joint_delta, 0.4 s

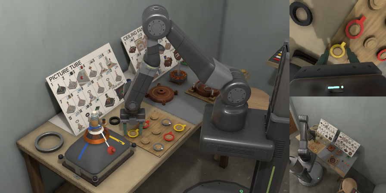R joints -13 54 103 -1 23 90, 478 31 22, 0 0 -100, -97 -24 0, 59. Torso joints 493. Base. Camera 152 1361 1198, 16 -80 -58, -98 -20 0

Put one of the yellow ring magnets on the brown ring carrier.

R500500500500501500481 B500500500
